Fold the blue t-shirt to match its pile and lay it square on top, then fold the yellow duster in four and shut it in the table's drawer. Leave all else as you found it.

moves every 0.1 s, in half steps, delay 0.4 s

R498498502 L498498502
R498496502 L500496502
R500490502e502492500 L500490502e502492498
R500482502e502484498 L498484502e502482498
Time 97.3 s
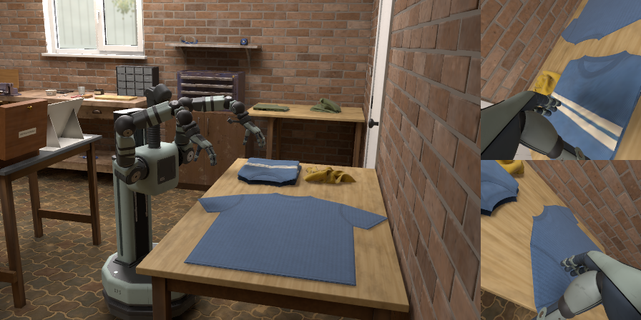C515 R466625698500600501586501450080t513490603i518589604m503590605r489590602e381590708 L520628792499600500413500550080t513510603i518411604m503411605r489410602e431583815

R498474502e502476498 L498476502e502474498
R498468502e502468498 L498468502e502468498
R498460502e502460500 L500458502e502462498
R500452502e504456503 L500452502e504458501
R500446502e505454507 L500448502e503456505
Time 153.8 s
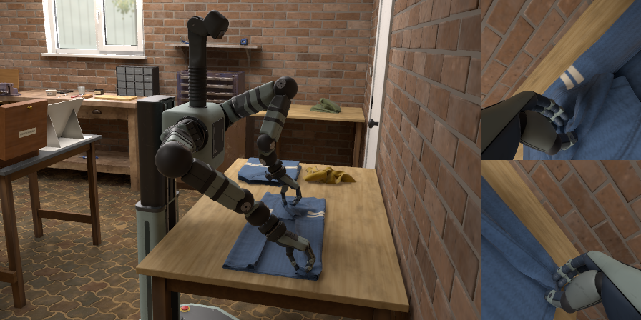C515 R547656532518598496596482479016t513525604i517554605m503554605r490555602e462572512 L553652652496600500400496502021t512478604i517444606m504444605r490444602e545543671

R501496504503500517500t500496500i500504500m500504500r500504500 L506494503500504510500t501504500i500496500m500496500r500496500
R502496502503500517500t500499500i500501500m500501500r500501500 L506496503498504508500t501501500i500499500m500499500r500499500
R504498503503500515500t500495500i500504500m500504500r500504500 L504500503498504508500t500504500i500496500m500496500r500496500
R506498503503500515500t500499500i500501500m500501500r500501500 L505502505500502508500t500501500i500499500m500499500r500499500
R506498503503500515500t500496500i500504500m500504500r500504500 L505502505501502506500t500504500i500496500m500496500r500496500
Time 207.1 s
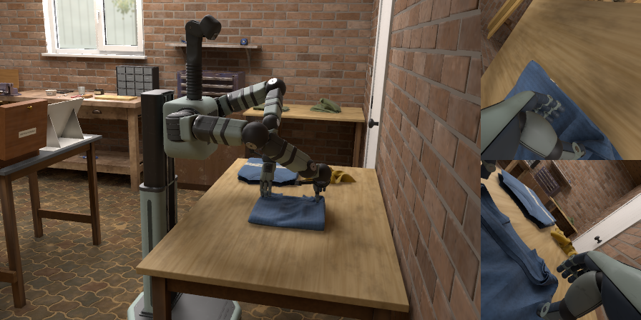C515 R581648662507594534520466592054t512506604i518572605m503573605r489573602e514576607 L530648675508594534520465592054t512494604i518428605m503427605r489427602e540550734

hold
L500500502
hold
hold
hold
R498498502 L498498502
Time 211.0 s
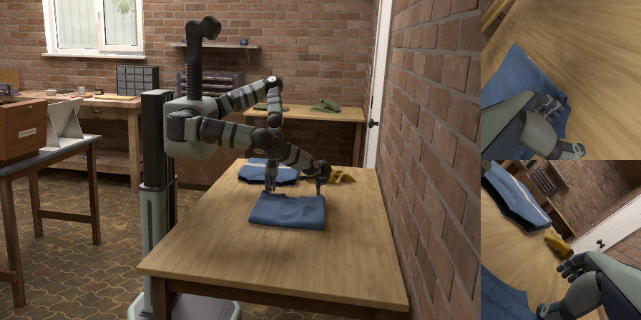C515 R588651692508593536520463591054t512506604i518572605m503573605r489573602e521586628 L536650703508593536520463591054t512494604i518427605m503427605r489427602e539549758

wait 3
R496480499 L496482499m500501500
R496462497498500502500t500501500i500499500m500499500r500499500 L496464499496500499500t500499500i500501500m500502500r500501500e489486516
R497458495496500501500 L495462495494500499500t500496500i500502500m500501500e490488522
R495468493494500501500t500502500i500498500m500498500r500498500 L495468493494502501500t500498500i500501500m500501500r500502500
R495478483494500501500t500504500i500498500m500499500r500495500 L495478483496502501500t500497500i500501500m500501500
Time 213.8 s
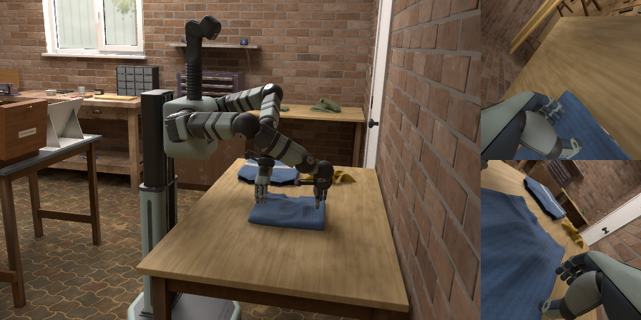C515 R575643625504598518521482596043t513511604i518567605m503567605r490568602e506567595 L522642637503599516522484596042t513488605i518433606m503433605r489432602e535555712

R492506470 L492506470498500500500
R495502483 L495504485
L498500498
hold
hold
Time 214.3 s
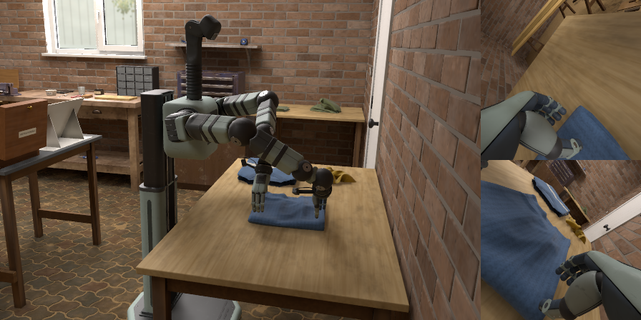C515 R571646611504599516521483596043t513512604i518567605m503567605r490567602e504571592 L519645623503599515522485596042t513488605i518433606m503433605r489432602e529561701

hold
L498498502
R497498504
R497498506
hold
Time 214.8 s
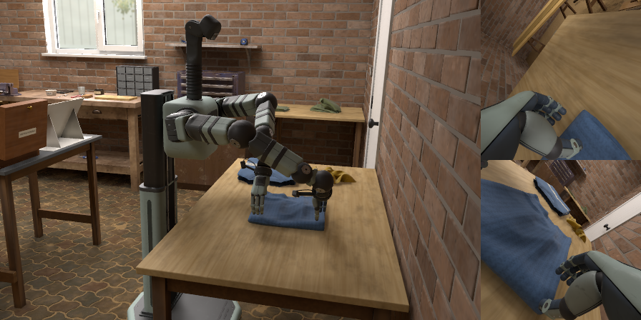C515 R571646609504599516521483596043t513512604i518567605m503567605r490567602e503572591 L519646620503599514522486597042t513488605i518433606m503433605r489432602e528562699

hold
hold
R500504502 L498506502
R500512500498500502500 L498514500
R500518500 L496520497498500500500
R500522498 L494522497
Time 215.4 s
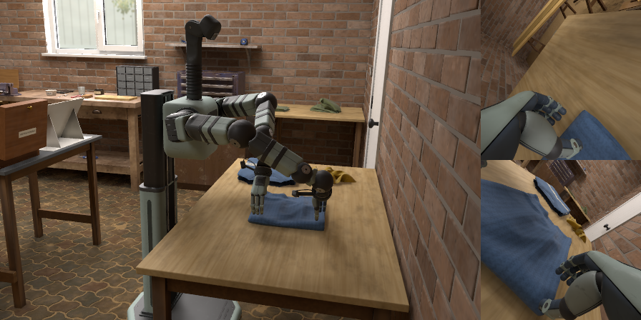C515 R571646609504599516521483596043t513512604i518567605m503567605r490567602e503572591 L519646620503599514522486597042t513488605i518433606m503433605r489432602e528562699

R500524498 L494524499498500500500
R498524498498500500500 L496524499
R498520500 L496520499
R500514502 L496516499
R498508502
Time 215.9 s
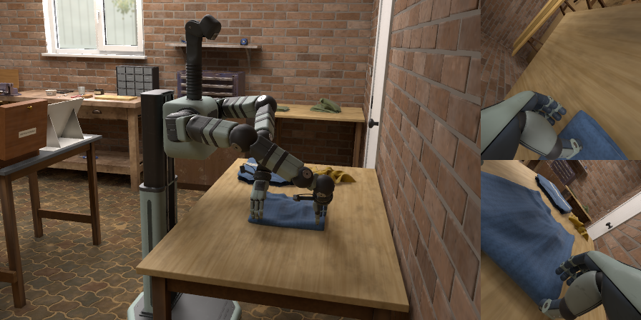C515 R572651608503599515521485596043t513512604i518567605m503567605r490567602e505575592 L518651619503599513521486597042t513488605i518433606m503433605r489432602e528564698

R498500502
hold
hold
hold
R497500504 L500502502
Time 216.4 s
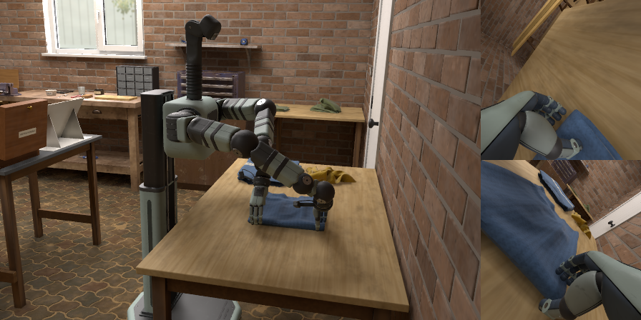C515 R572656607503599515521485597043t513512604i518567605m503567605r490567602e506580594 L518655619503599513521487597042t513488605i518433606m503433605r489432602e527568696

R497504504 L500504502
R497506504 L497504504
R497504504 L497504504
R497504504 L499506504
R497504504 L499506504
R497504506 L499504504
R497504506t500502500i500498500m500498500r500498500 L499504504t500499500i500502500m500502500r500502500
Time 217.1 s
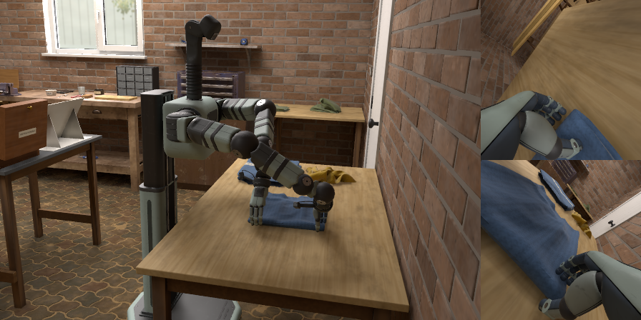C515 R572657607503599515521485597043t513512604i518567605m503567605r490567602e506581594 L518656619503599513521487597042t513488605i518433606m503433605r489432602e527568696

R497506506t500503500m500499500r500496500 L499506506t500497500m500501500r500505500
R498506508t500510499i500495500m500497500r500495500 L500506508t501490498i500506499m500503499r500506500
Rt500502500i500497500r500498500 L500504508t500498500i500503500m500503500r500502500
R498504508t500504500i500497500r500498500 L500504508t501495500i500503500m500502500r500503500
R498502508t501512498i500492499m500496500r500495500 L501502506t501484497i500509498m500505499r500504500
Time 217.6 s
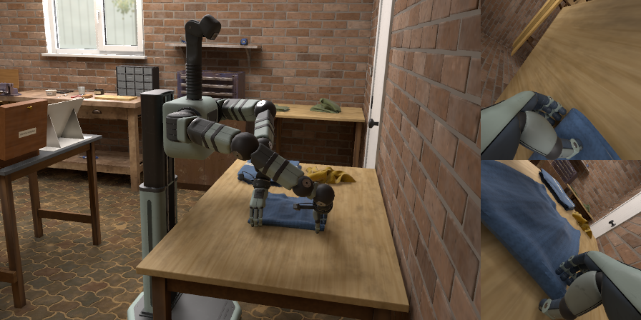C515 R572658608503599515521485597042t513512604i518567605m503566605r490567602e506583594 L518657619503599513521487597041t513488604i518433606m503433605r489433602e527569696

Rt501519496i499489498m500494499 L500504508t503472491i499517496m500509498r500505500
R498504508t502527491i499483496m500491498r500495500 L500504508t504469488i499518495m500510497r500504500
Rt503525489i499482495m500490497r500496500 L500502508t503475490i500514496m500509498r500505500
R497504506t502516493i500486496m500491498r500495500 Lt502486495i500510497r500506500
Rt501511496r500495500 L499504506t501489497i500509498m500505500r500506500
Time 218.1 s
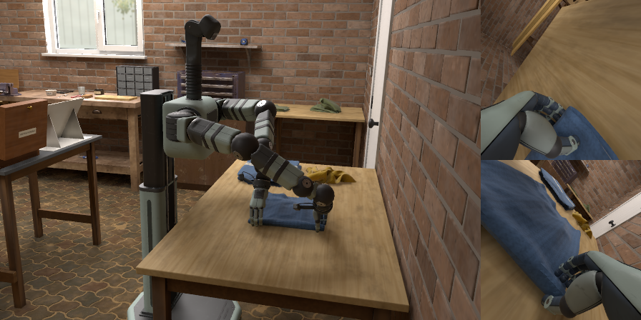C515 R573658609503599515521485597029t513520604i518561605m503562605r490561602e506583595 L518658620503599513521487597030t512481604i518440605m504438605r489439602e528569697

R497506504t501510496i500488497r500495500 L498504508t501492497m500504500r500505500
R499506506m501493499r500495499 L500504510t501493498i500508498r500505500
R498504508 L500504510t500494498i500508498
R498506508t501515494i499486496m500493499r500496499 L500504510t500492497i500509497m500504499r501504499
R498506508t501518492i499485495m500492498 L500504510t501488495i500511496m500505499
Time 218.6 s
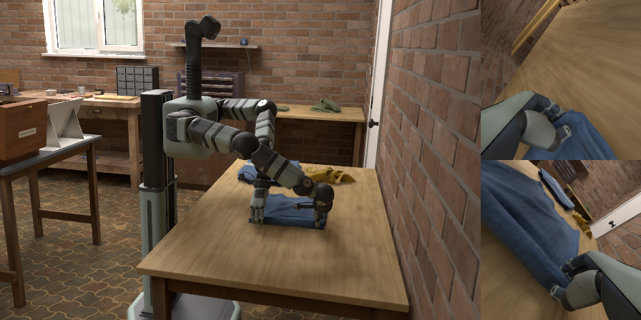C515 R573658610503599515521485597006t514535601i517554604m503555604r489555603e507582595 L518658621503599513521487597004t514464600i517448604m503447603r489446603e529569698

Rt502520490i500484494m500492497r500497500 L500504510t502484493i500513495m500506498
R497504506t502522489i500482493m501491497r500496500 Lt502480490i499516494m501507498
Lt502479489i499517493m501507497r500503500
Rt501523488 Lm500508497
Rt501524487i499482492m500491496r501497499 Lt502479489i500518493m500508497r500504499
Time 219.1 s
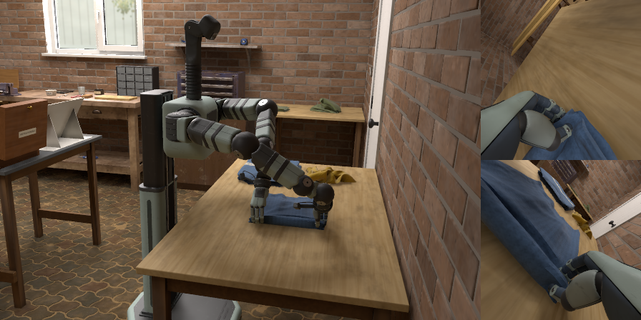C515 R573658611503599515521485597005t515534602i517552605m503552604r489551602e507582595 L519658622504599513521487597003t514465601i517449604m503448604r489449603e530569699

Ri499481492
Lt503478488m501508497
Rr500497500 Li500519492m501509497r500504499
Rt500525487
Rr500497499
Rr500497499 Lt502477487
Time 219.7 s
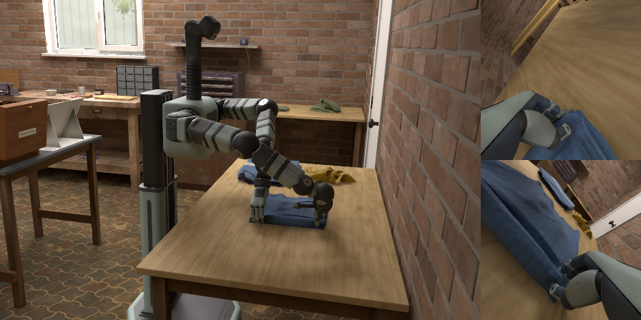C515 R573658611503599515521485597003t516534602i519551605m504550604r489549603e507582595 L519658623503599513521487597001t514464601i517449605m503450604r489451603e530568699

Rm500491496
hold
Ri496481492
hold
Rt500526486
Rr501497499
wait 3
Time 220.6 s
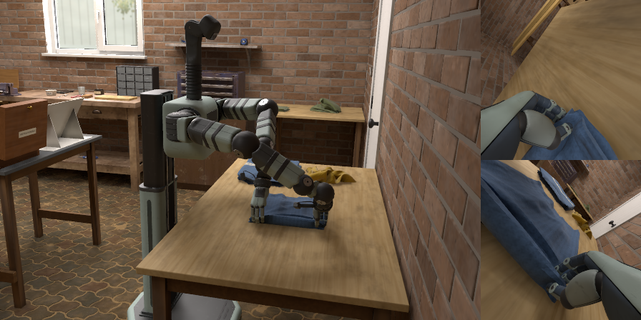C515 R573658611503599515521485597003t518534603i524549605m504549604r489547603e507582595 L519658623503599513521487597001t515464602i518450605m504450605r489452603e530568699

hold
hold
hold
Rm500491496
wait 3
R495498503 L499498506
R497490504 L498490508500500502500
R497484506498500502500t500528485 L498484508t502476487
R497478507r500498500 L499478506498500500500
R497472506 L499472506498498500500
R497470504 L497470506i499519492m500509496r501503499
R499468504m501491496 L497470506498500502500
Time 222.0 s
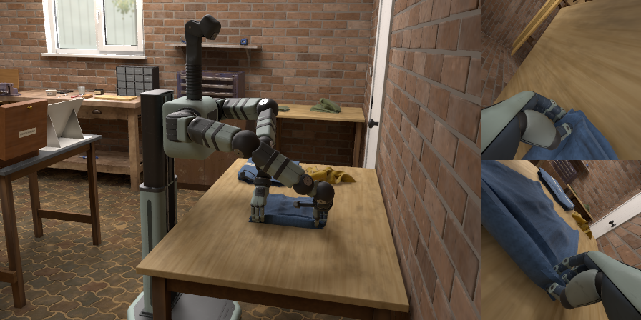C515 R573657611503599515521485597003t518533603i525548605m503549604r490546603e507581595 L519657623503599513521487597001t515464602i518450605m504451605r489452603e530568700

R497466506 L499470506
R497464506498500500500 L499466506r500503500
R497462504 L497464506498500500500i503520492
R498462502m500490496 L495464503m500509496
R496460501 L495462503498500502500t503475486
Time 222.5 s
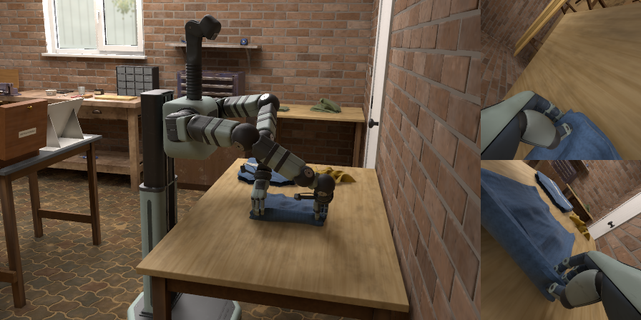C515 R573651612502599514521486597002t518533603i525548605m503549604r489546603e506574594 L519650624502599511521489597001t514464602i513450605m504451605r489453603e531563702

R494458501500502502500 L495460503498500502500
R494456501i492483493r500497499 L495458503496502501500i499520491m500509496r500503499
R493456503498502500500 L495456503e503484515
R493454503t500529484 L495454505496502499500t502474486
R492452500498502500500t500530484m501490495 L493454505496502499500m500509496
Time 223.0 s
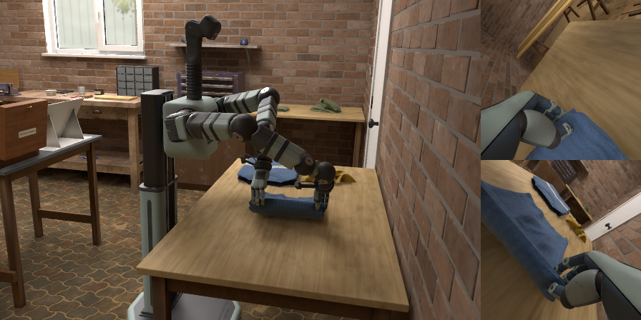C515 R573641612503599513521487597002t518533603i525548605m503548605r489545603e504566593 L518641625502600510521490597001t515465602i518450606m504451605r489454603e531557705

R490452498i491483492 L491452504498504502500
R490452498500504500500 L491452504498504502500r501503499
R490454498500504500500r500497499 L491454504496504501500i501521490m501510495
R488454498 L491456506
R488454498498504502500 L491454506496504501500
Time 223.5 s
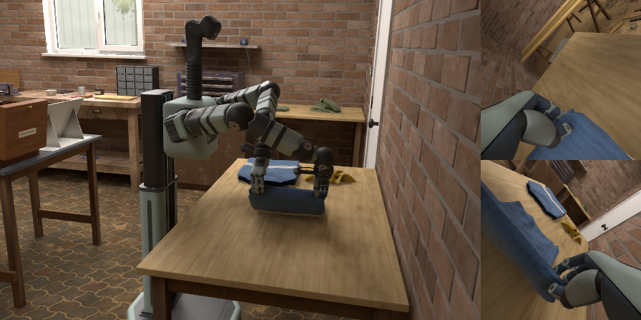C515 R572629612503599512523488596002t517532603i525547605m502548605r489545603e501557592 L518629625502600506523494597001t515464602i516450606m503452605r489454603e531550709

R487454495 L489454504496504501500
R485452493498504500500 L487454502496504501500
R481454490498506500500 L484454499496504501500
R478454490498506502500 L482454499496506501500e495490505
R476454487498506502500 L480456498496506501500
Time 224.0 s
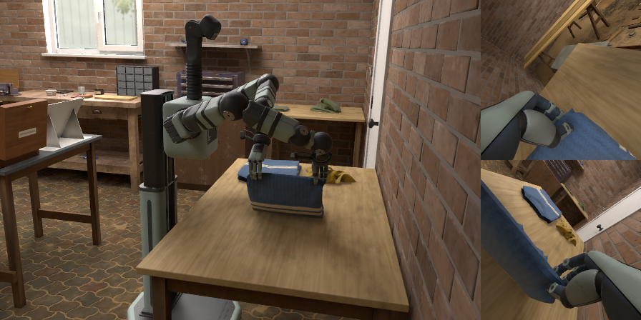C515 R570617611503599511527488596002t517533604i524548605m502547605r489544603e496549591 L516617626501600503526497596001t515464602i515450606m504452605r489455603e530544713

R476454485498506502500 L482456499496506501500
R474456485498506500500 L480456496496506501500
R472460485500506500500 L478458496496506501500
R473460483500506500500 L476462495498508502500
R473464483498508502500 L476464495498508502500
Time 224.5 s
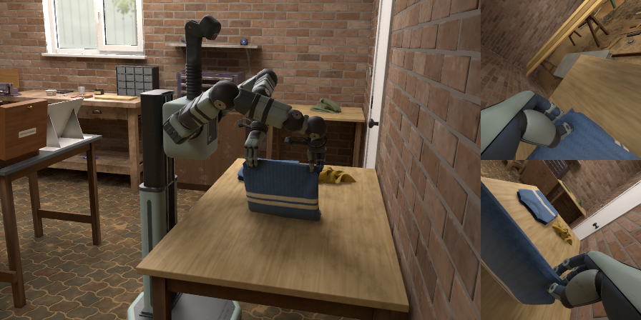C515 R565605607502600509531490594002t517533604i524548605m502547605r489543603e489541590 L512605625500600499531501595001t515464602i515450606m504452605r489455603e529539716

R472466485498508502500 L478468496496506501500
R472468485498506500500 L478470496496506501500
R472470485498506500500 L478472496498506500500
R472472485498506502500 L476474495498506500500
R473474483500506502500 L476474495498506502500
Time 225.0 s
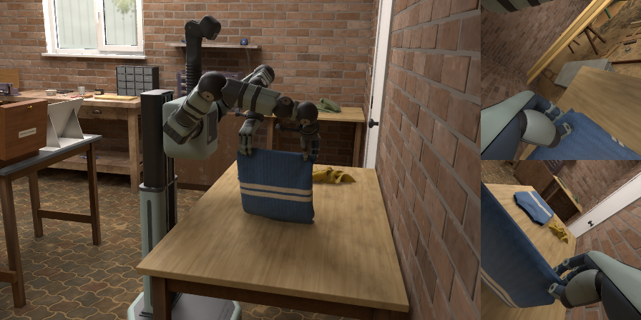C515 R558594602503600508537491592002t517533604i524548605m502547605r489543603e480534589 L506594623498600497537504593001t515464602i515450606m504452605r489455603e526535716

R472476485500506500500 L478476496498506502500
R470478484498506500500 L478478496496508501500
R470478484498506500500 L476478495496508501500
R472480485500506502500 L476480495498506500500
R472480485500506502500 L477484493500506500500
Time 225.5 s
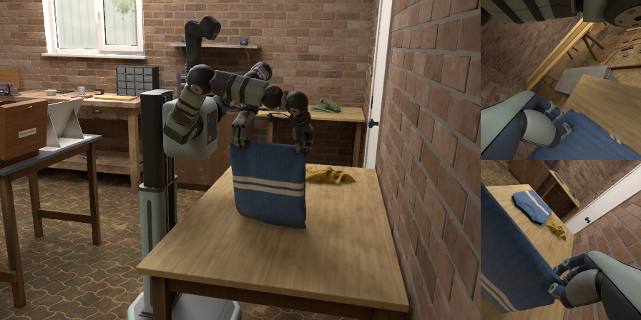C515 R551587597503600507543492590002t517533604i524548605m502547605r489543603e471530588 L501587621497600494542507590001t515464602i515450606m504452605r489455603e523532715

R472482485500506500500 L479486494498506502500
R472484485498506500500 L478484496498504502500
R474486487498506500500 L480486496498504500500
R476486489500504500500 L480488496498506500500
R478490490500504500500 L482490497
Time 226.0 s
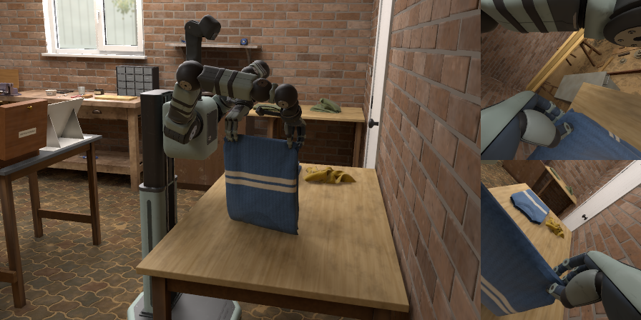C515 R544581592503600506548493587002t517533604i524548605m502547605r489543603e463527588 L495582619496600493548509587001t515464602i515450606m504452605r489455603e520531713

R480492490500504502500 L484490497500504502500
R481490490500504500500 L484492497
R485492493498504500500 L486492499498504500500
R490494498
hold
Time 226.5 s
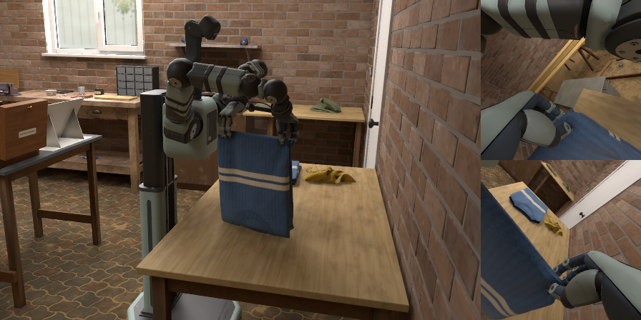C515 R537578587503600506552493585002t516533604i524548605m502548605r489543603e456525588 L490578617495599491552510585001t515464602i515450606m504452605r489455603e518530711

hold
L500500502
R498498502
hold
hold
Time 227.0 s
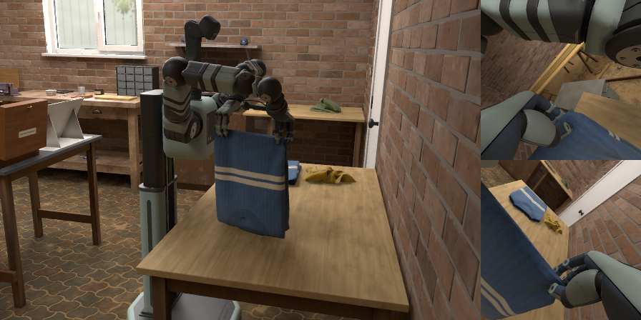C515 R535577585503600505554494584002t516533604i524548605m502548605r489543603e454524589 L487577616494599491554511584001t515464602i515450606m504452605r489455603e517530710

L495498505
hold
hold
hold
hold
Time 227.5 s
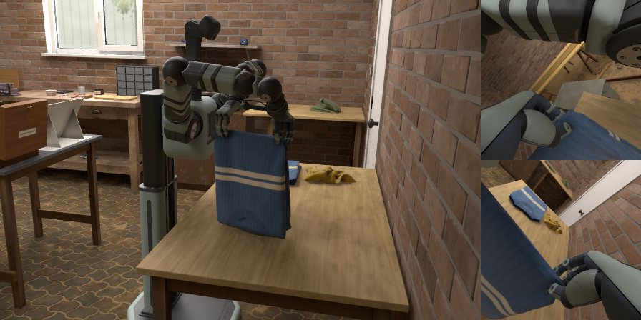C515 R535577585503600505554494584002t516533604i524548605m502547605r489543603e454524589 L488577616494599491554511584001t515464602i515450606m504452605r489455603e517530710

hold
hold
hold
hold
hold
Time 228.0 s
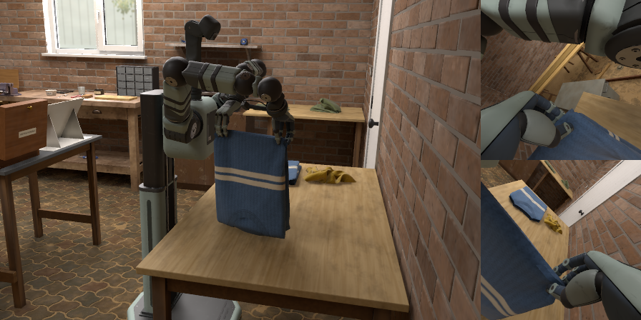C515 R535577585503600505554494584002t516533604i524548605m502547605r489543603e454524589 L487577616494599491554511584001t515464602i515450606m504452605r489455603e517530710

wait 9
B500501501
B500502501
L499498504 B499503501
B499503502
B499504503
B499505503
B499505503
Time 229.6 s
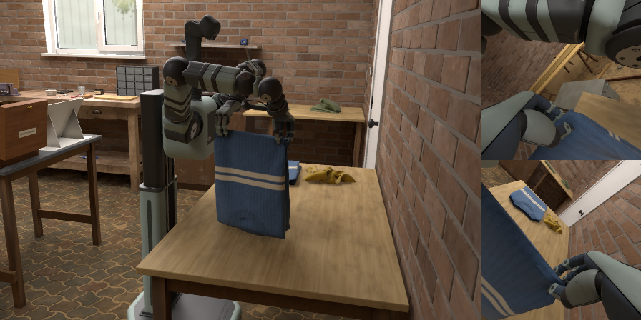C515 R535577586503600505554494584002t516533604i524548605m502547605r489543603e454524589 L488577616494599491554511584001t515464602i515450606m504452605r489455603e517530710

B499506503
B499507504
B498507504
B498508505
B498509505
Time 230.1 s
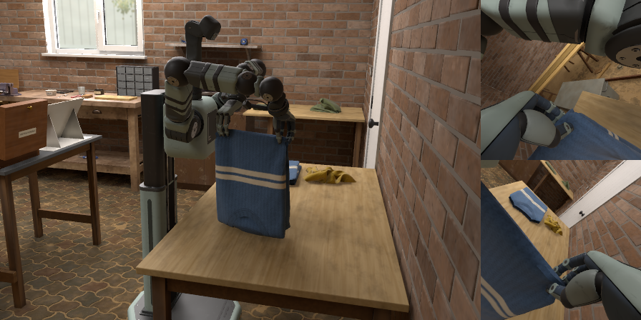C515 R536577589503600505553494584002t516533604i524548605m502548605r489543603e455524592 L488577619494599491553511584001t515464602i515450606m504452605r489455603e517530714

B498509506
B498509506
B498510507
B498511507
B497512507
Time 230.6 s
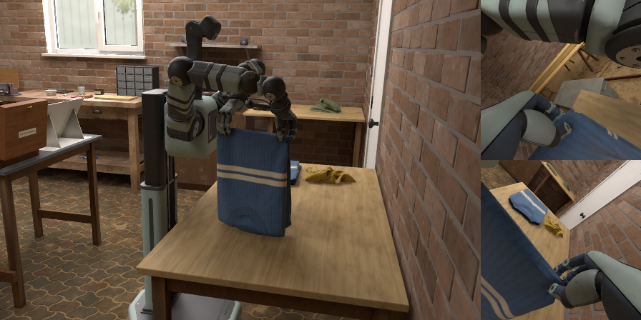C515 R538577595503600505552494585002t516533604i524548605m502547605r489543603e457524596 L490577624494599491551511585001t515464602i515450606m504452605r489455603e517530719

B497513507
B497513507
B497513508
B497513508
B497514509
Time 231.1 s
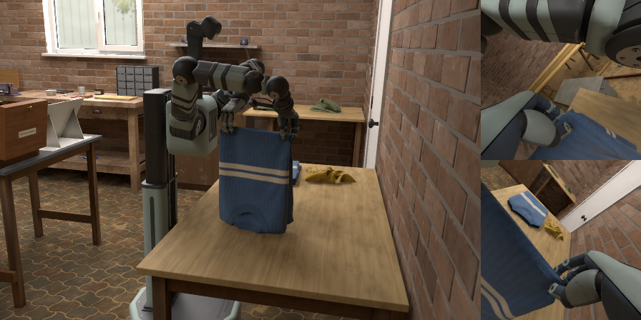C515 R540577603503600505550494587002t516533604i524548605m502547605r489543603e459524602 L492577631494599491549511586001t515464602i515450606m504452605r489455603e516530727

B497515509
B497515509
B497515509
B497515509
B496516509
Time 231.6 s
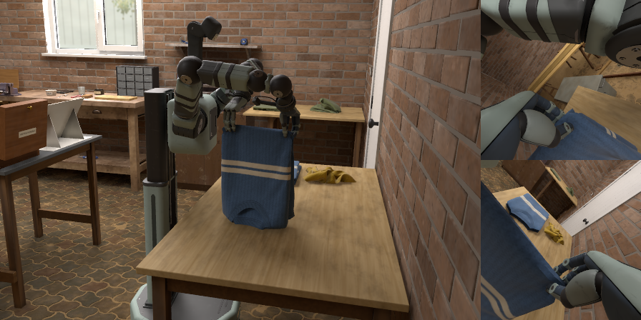C515 R543577613503600505547494588002t517533604i524548605m502547605r489543603e462524610 L493577640495599490547511588001t515464602i515450606m504452605r489455603e515530736

B496516510
B496516510
B497516510
B496517510
B496517510
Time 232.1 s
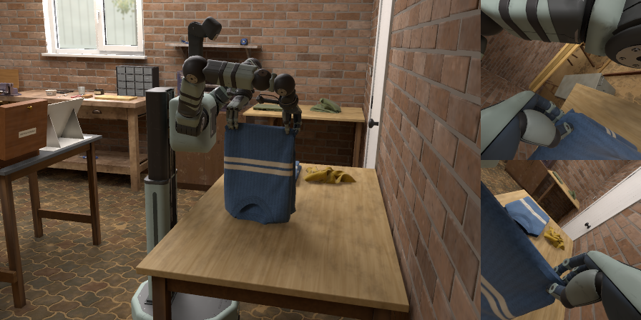C515 R546577626503600505544494590002t517533604i524548605m502547605r489543603e465524620 L495577650495599490544511589001t515464602i515450606m504452605r489455603e513530747

B496517510
B497517511
B496517511
B496517510
B496517510
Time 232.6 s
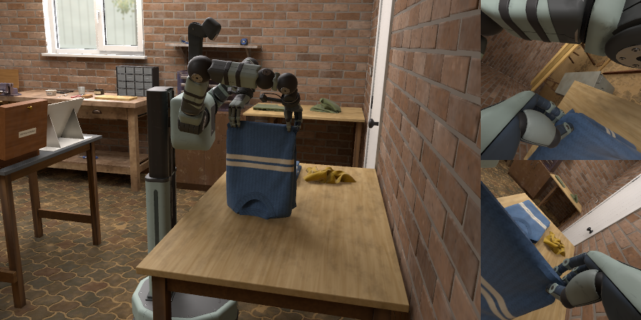C515 R548577639502600506540494591002t517533604i524548605m502547605r489543603e468524630 L497577662495599490540511591001t515464602i515450606m504452605r489455603e511530759

B497517510
B496517510
B496517510
B496517510
B497517510
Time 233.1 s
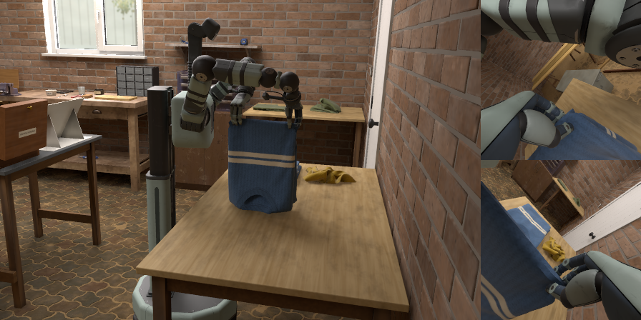C515 R550577653502600506537494593002t517533604i524548605m502547605r489543603e470524640 L498577674496599490536511592001t515464602i515450606m504452605r489455603e509530772

B497516510
B497515510
B496515510
B496516509
B497515509
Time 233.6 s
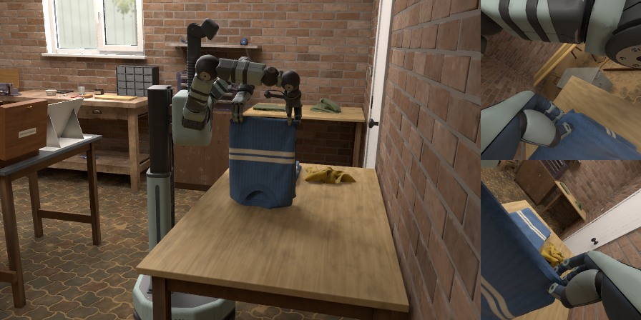C515 R552577667502600506533494594002t517533604i524548605m502547605r489543603e473524651 L499577685496599490533511594001t515464602i515450606m504452605r489455603e506530784

B497515509
B497514509
B497514508
B497514508
B497513508
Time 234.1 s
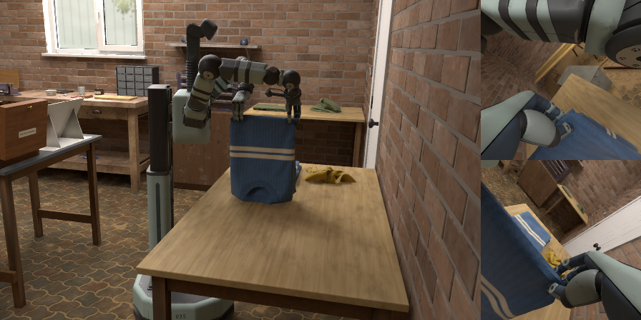C515 R553577679502600506530494595002t517533604i524548605m502547605r489543603e474524661 L499577696497599490529511595001t515464602i515450606m504452605r489455603e503530795

B497512508
B497512507
B497512507
B498511506
B498510506
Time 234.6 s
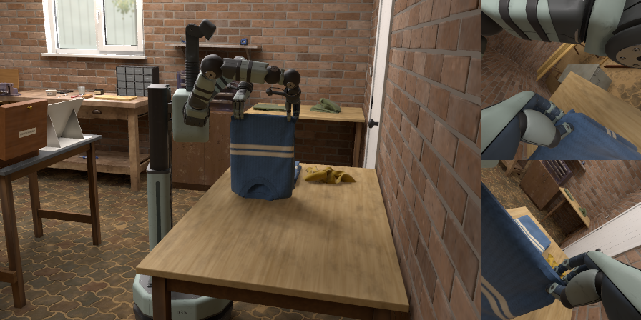C515 R554577691501600506527494596002t517533604i524548605m502547605r489543603e475524670 L499577706497599490526511596001t515464602i515450606m504452605r489455603e499530804

B498510506
B498509506
B498508505
B498508504
B499507504
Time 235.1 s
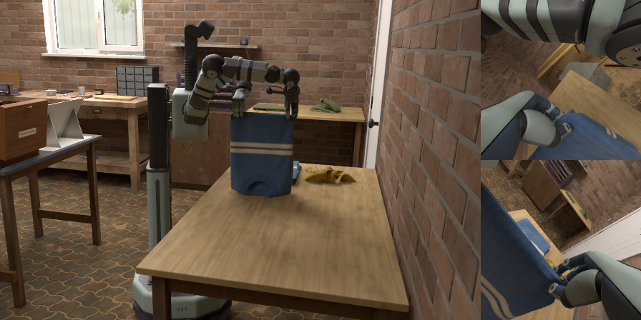C515 R554577700501600506524494597002t517533604i524548605m502547605r489543603e476524677 L499577713497599489524511596001t515464602i515450606m504452605r489455603e496530812

B499506504
B499506504
B499506503
B499504503
B499503502
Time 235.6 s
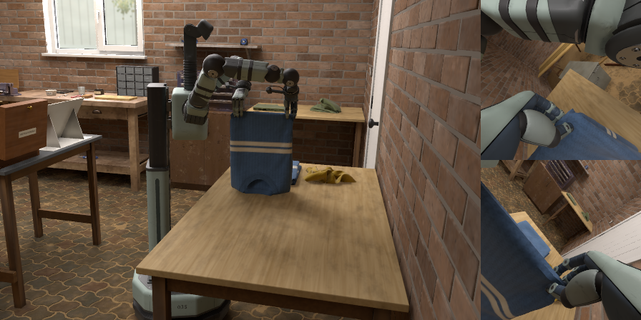C515 R553577706501600506522494597002t517533604i524548605m502547605r489543603e476524682 L499577719498599489522511597001t515464602i515450606m504452605r489455603e494530818

B499503502
hold
B500501501
hold
hold
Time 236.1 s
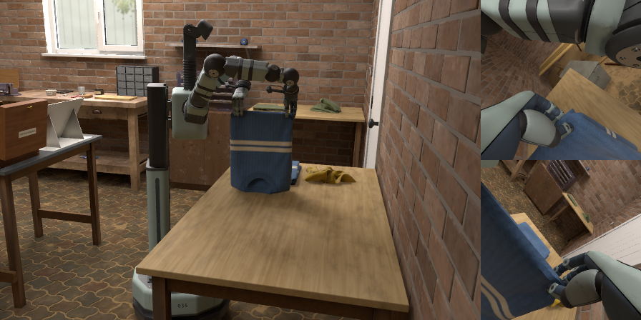C515 R553577711501600506521494598002t517533604i524548605m502547605r489543603e477524685 L499577722498599489521511597001t515464602i515450606m504452605r489455603e493530821

hold
hold
hold
hold
hold
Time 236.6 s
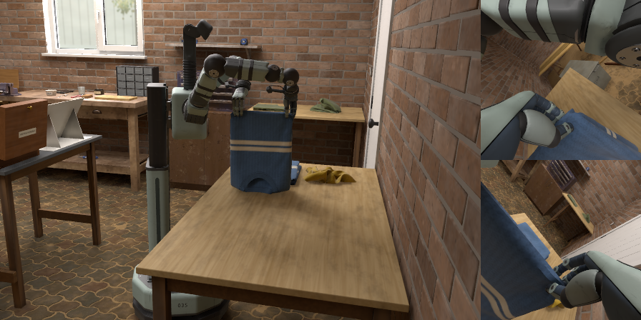C515 R554577711501600506521494598002t517533604i524548605m502547605r489543603e477524686 L499577723498599489521511597001t515464602i515450606m504452605r489455603e493530822

hold
hold
hold
hold
hold
